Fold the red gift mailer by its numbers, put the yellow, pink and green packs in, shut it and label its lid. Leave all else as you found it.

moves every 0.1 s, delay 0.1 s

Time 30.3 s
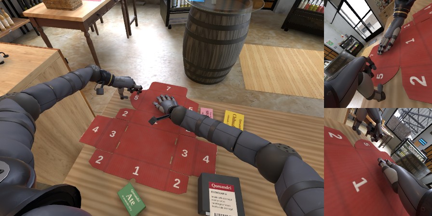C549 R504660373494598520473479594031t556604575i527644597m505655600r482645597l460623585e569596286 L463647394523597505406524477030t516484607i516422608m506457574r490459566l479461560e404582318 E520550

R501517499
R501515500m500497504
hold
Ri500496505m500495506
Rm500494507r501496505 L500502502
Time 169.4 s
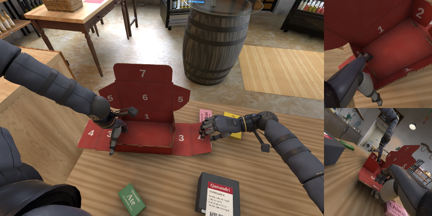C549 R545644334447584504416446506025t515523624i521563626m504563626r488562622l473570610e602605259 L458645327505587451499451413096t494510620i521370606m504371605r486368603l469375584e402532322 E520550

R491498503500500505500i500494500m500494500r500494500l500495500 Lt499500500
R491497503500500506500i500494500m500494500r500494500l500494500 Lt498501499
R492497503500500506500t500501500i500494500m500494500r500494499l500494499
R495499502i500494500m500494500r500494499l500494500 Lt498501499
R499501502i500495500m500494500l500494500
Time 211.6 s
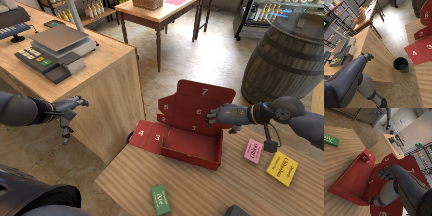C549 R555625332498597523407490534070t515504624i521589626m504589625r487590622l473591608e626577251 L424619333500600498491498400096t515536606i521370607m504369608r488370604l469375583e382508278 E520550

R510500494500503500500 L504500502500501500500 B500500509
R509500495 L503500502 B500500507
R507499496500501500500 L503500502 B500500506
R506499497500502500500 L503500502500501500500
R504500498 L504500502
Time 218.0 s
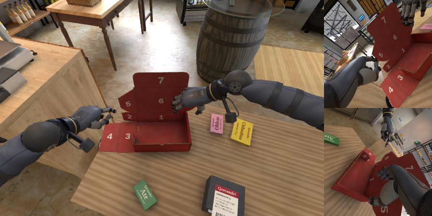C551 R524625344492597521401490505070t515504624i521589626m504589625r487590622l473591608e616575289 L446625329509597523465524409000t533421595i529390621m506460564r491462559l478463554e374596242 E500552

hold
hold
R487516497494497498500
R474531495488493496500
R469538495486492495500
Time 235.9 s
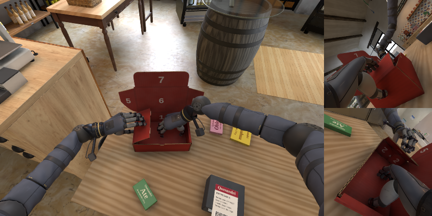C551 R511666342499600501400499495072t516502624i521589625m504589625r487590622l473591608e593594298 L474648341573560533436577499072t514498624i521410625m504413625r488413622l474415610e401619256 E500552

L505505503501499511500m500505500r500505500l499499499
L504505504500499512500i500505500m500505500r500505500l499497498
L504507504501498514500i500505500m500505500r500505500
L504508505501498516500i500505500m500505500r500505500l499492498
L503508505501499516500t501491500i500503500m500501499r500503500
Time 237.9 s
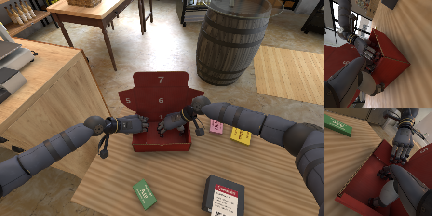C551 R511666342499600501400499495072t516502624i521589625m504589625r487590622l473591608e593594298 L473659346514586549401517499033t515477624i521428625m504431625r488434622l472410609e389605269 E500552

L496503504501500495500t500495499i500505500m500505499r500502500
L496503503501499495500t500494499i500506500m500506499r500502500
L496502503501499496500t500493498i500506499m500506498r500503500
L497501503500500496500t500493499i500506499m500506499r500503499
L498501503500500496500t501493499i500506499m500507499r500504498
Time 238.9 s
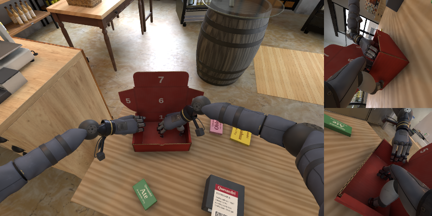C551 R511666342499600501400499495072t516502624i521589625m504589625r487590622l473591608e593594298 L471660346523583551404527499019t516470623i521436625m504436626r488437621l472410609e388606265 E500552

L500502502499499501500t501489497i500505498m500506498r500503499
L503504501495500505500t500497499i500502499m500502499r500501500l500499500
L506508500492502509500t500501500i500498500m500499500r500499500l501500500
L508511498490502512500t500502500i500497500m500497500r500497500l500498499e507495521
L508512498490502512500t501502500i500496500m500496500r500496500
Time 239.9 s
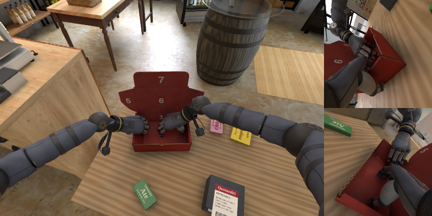C551 R511666342499600501400499495072t516502624i521589625m504589625r487590622l473591608e593594298 L474663345508592538400509499031t514478623i521431625m504432625r487433621l472413609e392604274 E500552

Lt503493499l500504500
Lt502500501i500498501m500505500r500504500
L500502501t501502501r500505500l500504500
L499502501t501494500i500502500m500501499r500502500l500508500
L497502502t502477494i499510497m501504497l500516500
L496502502t503465487i499517494m501507496
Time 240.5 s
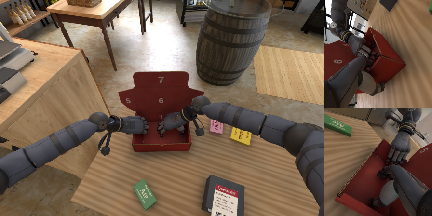C551 R511666342499600501400499495072t516502624i521589625m504589625r487590622l473591608e593594298 L473664344508592538400509499027t515475624i521433625m504434625r487436622l472426610e391604274 E500552

L498501502500500500500t504465485i499517494m501510496r500505498
L500501502t504467486i500518494m500512496l500504500
Lr501506498l500504500
hold
L501500501500500497500i499514495
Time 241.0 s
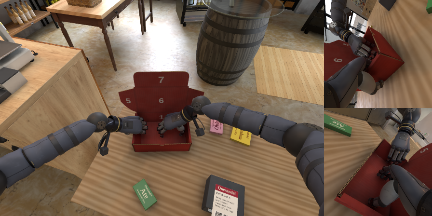C551 R511666342499600501400499495072t516502624i521589625m504589625r487590622l473591608e593594298 L472664344508592538400509499015t515469622i521439623m504439623r488440620l472437609e391604274 E500552

L500499501500500494500t503467486i499515496m501510498l500504500
L501498501499500492500m501509498r500503500
L501496501500500491500i500513496m501510497l500504500
L502496501500500492500t504469486i500512496m500510497r500503499l501504499
L503495502500500494500t504468485i500512496r500502499
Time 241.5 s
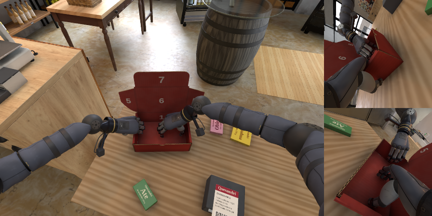C551 R511666342499600501400499495072t516502624i521589625m504588625r487590622l473591608e594594298 L471664344519591537402521499004t514464622i521445623m505444624r488441620l472439610e390604270 E500552

L503495502500500496500m500510496l501505499
L503496502t505467484
hold
hold
L504497503506498499500t503473488i499507497m500507497r500501500
L504498505511497499500t503477491i499505498m500506498
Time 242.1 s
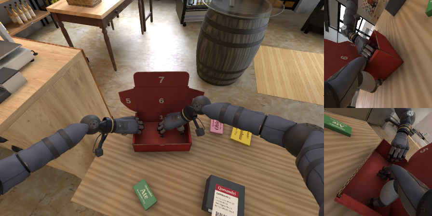C551 R511666342499600501400499495072t516502624i521589625m504588625r487590622l473591608e593594298 L471664344521590538403523499004t515464623i522446624m504445625r488442620l472439610e389605269 E500552

L503498506513496498500t502480493i499503499m500505498
L503498507512496498500t501483494i499501499m501504498
L502501507510497499500t501484495i500500499
L502504507508498499500t499485495i500499500m500503498r500501500
L502507506t498486495
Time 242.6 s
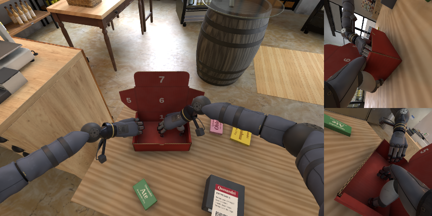C551 R511666342499600501400499495072t516502624i520589625m504588625r487590622l473591608e593594298 L471664346520582554403524499006t517466624i521445623m505444625r488441621l473439610e389607265 E500552

L502511504i500499501
L502514504503499500500t497487496i500502499m500502499
L502517503t500487496m500503499l499505499
L502518503
L502520503i500501500
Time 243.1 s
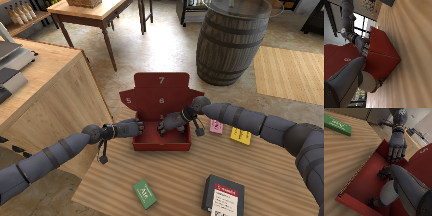C551 R511666343499600502400499496072t515502624i520589625m503589625r487590622l473591608e593595299 L471664347519581556403524499007t515467624i521446623m504445625r488441621l473439610e390608266 E500552

L502521502503500501500
L502523502
L502525502503500502500
L502526501
hold
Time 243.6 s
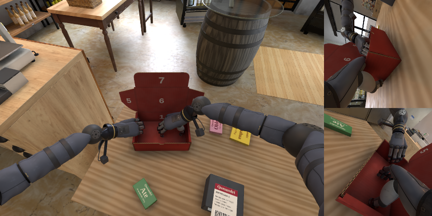C551 R511666343499600502400499496072t514502624i520589625m503589625r487590622l473591608e593595300 L471665348518581555403523498007t514468624i521447623m504445625r488441621l473440610e390608267 E500552

hold
Lt501486496
hold
L501525499
R501510501 L501521499
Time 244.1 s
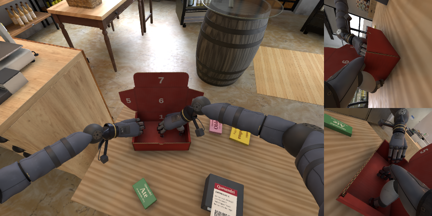C551 R511666343499600502400499495071t513503624i520589625m503590625r487590622l473591608e592595300 L471664349515579559402517502007t517468624i521447623m504446625r488442621l473442610e389607268 E500552

R501506501 L501516499e502506492
R501502501 L501510499
R501498501t502502501i501500500 L501505499
R500497501 L501499500
L501495500
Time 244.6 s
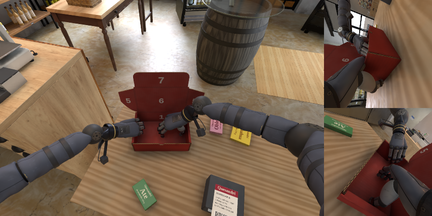C551 R511665341499600500400499495069t514505624i521588625m504589625r487590622l473591608e594594297 L471664346516582556402521497007t515467624i521446623m504445625r488442621l472440610e388606264 E500552

Rt501499500i500501500 L502494500
hold
hold
hold
Rm500501500
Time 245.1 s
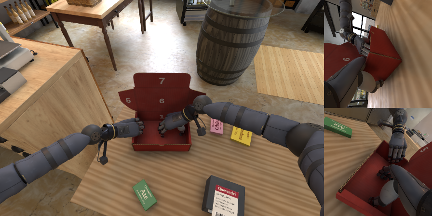C551 R511664341498600500400498495070t515504624i521589625m504589625r487590622l473591608e594594297 L471663345517580557402522499007t515468624i521447623m504445625r488442621l473440610e388606264 E500552

Lt502486496
R500502500
hold
R500502499m500501500
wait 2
Rt500497500i500504500m500505500r500504500l500503499 Lt501489497m501501499l500503499
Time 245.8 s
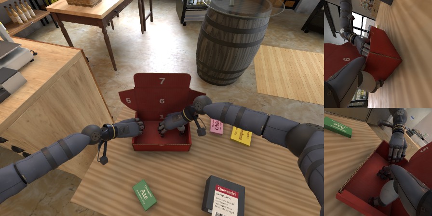C551 R511665341498600500400498495070t515504624i521589625m504589625r487590622l473591608e594594297 L471663345517580557402522499007t515468624i521447623m504445625r488442621l473440610e388606264 E500552

Rt500487500i500512500m500516500r500512500l500508496 Lt500496499m500501500l500501500
Rt501481498i500513500m500523499r500514500l499513494 Lt500501500i500499500m500499500r500499500l500499500
Rt501483496m500520498 Lt500502500i500497500m499498500r500497500l500498500
Rt500494499i500505499m501514498r500507499l499507497 Lt500503500i500496501m500496500r500496500l500498500
Rm501500500l500503498 Lt500504500i500495501m500495500r500495500l500498500
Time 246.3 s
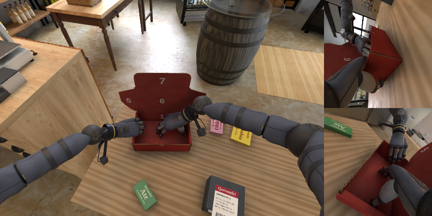C551 R511665340498600500400498495096t515487623i521603625m504612624r487604622l472603603e594594297 L472662345518580558403522499011t515470624i521445623m503443625r488440621l473438610e388606264 E500552

Rt501500500m500494501 Lt500511500i500486502m500486500r500489500l498485499
Rt501500500m499492502 Lt500518500i500477501m500482500r500486501l500480499
Rt500501500 Lt500523500i500473501m500478500r500480501l498476499
Rl500499501 Lt500519500i500477500m500478500r500478501l501483498
Rm500499500 Lt500511500m500484500r500485500
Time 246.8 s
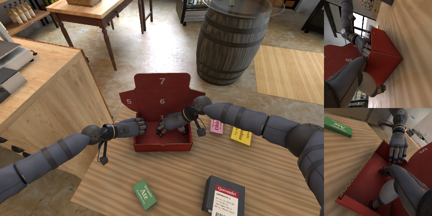C551 R511665340498600500400498495096t516487623i521605624m504607626r487607621l472605602e594594297 L471662345518580558403523499058t515492625i521417626m503420625r488420622l472413610e388606263 E500552

Rl499500500 Lr500491499l501496498
hold
hold
Rl500502499
hold
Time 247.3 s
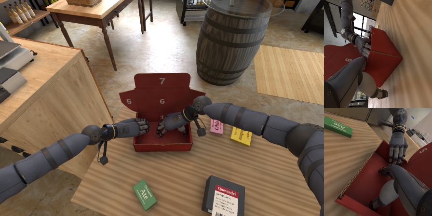C551 R511665341498600500400498495096t515488623i521605624m504606625r487607621l472602603e594594297 L471663345518580558403523499076t515499625i521408625m503408625r488407621l474410609e388606263 E500552

hold
hold
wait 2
R501497500
R501479500
R500460499
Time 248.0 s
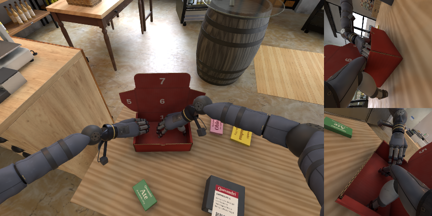C551 R512661340498600500400498495096t515488623i521605624m504606625r487607621l472605602e596592297 L471663345518580558403523499076t515499625i521408625m503408625r488407621l474410609e388606263 E500552

R500452499 L500498501499500501500
R502452498 L500495502498500502500
R513458497499502500500 L501491502497501503500
R525468496499503499500 L501486502496501504500
R538481495500505499500e530483483 L501474501491501504500
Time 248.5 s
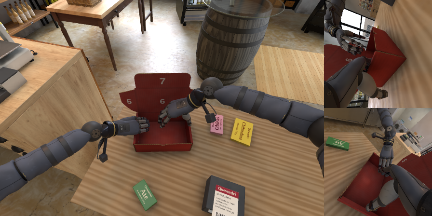C551 R517638339499600500400499498096t515488623i521605624m504606625r487607621l472605602e605581296 L472659346515583554402518499076t515499625i521408625m503408625r488407621l474410609e388605266 E500552

R546492494500506500500e533486476 L501463499486500504500
R549497494499506500500 L500459497483500504500
R549499495499506499500 L498460496482500503500
R548500499500507499500 L490467491484496501500
R548502502500508499500 L481477484486491499500
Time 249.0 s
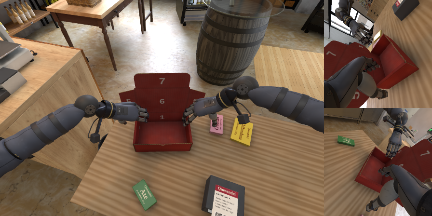C551 R543636337500600500400500510096t515488623i521605624m504606625r487607621l472605602e621575281 L469639343509596528401512492076t515499625i521408625m503408625r488407621l474410609e385596274 E500552

R548503505500509500500 L475485479489488498500
R548504507500509500500 L471490477490486498500
R548505509500509499500 L470492476491485498500
R548505510500509499500 L470493477491485497500
R548505509500509500500 L470494477491486497500
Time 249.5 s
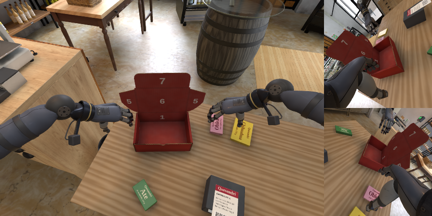C551 R569638341500600500404500526096t515488623i521605624m504606625r487607621l472605602e629571270 L454633330508599512407512465076t515499625i521408625m503408625r488407621l474410609e372585261 E500552

R548504508500509500500 L472494479492487498500
R548505508500509500500 L483495487495491499500
R546507508500509500500 L494498495
R535521507500506500500
R521532505500504499500
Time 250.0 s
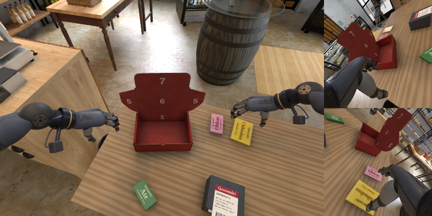C551 R594643345499600500409499541096t515488623i521605624m504606625r487607621l472605602e631570265 L447631324509599505413511452076t515499625i521408625m503408625r488407621l474410609e367577254 E500552

R508524502
R502508500
hold
R500499499500500500500
hold
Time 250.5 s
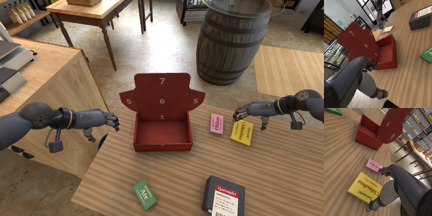C551 R596649346500600500410500543096t515488623i521605624m504606625r487607621l472605602e631573266 L447632324509599505413511452076t515499625i521408625m503408625r488407621l474410609e367577254 E500552

R500500501
hold
R499499500
R499498501 L499499498
hold
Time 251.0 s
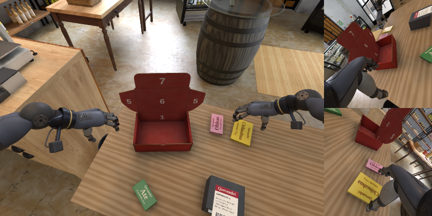C551 R596649346500600500410500543096t515488623i521605624m504606625r487607621l472605602e631573266 L446631324509599505413511452076t515499625i521408625m503408625r488407621l474410609e367577254 E500552

hold
hold
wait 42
R500515500500501500500
R499528500
R499530500
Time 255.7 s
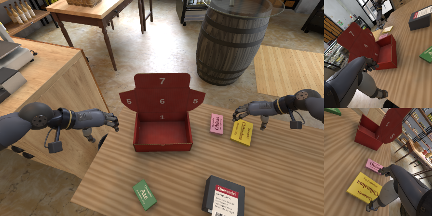C551 R596653346500600500410500543096t515488623i521605624m504606625r487607621l472605602e629575267 L446631323509599505413511452076t515499625i521408625m503408625r488407621l474410609e367577254 E500552

R500524501
R500520500
R500517500
R500510500
hold
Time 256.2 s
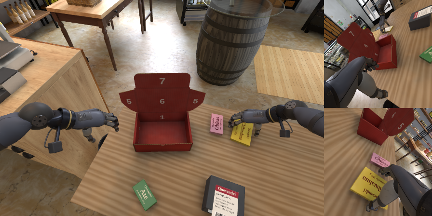C551 R596665346500600500410500543096t515488623i521605624m504606625r487607621l472605602e626581269 L446631323509599505413511452076t515499625i521408625m503408625r488407621l474410609e367577254 E500552

hold
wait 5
Rt500510502i500496501m500496500r500495500l500497502
Rt500516502i500488501m500488500r500487500l500491505
R500500499t500510502i500487501r500487500
Rt500503500i500490500m500488500r500489500l500491504
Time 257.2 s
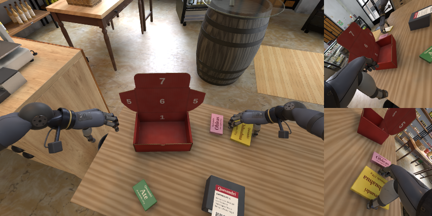C551 R596665346500600500410500543084t515498624i521597626m504598625r487598621l472599605e626581269 L446631323509599505413511452076t515499625i521408625m503408625r488407621l474410609e367577253 E500552

Rt500503500i500502500m500503500r500499500l500498501
Rt500510501i500502501m500504500
Rt500516502i499499501m500504500r500502500
Rt500512501m500499500r501497500
Ri500493501m500497500r501496501l500499500
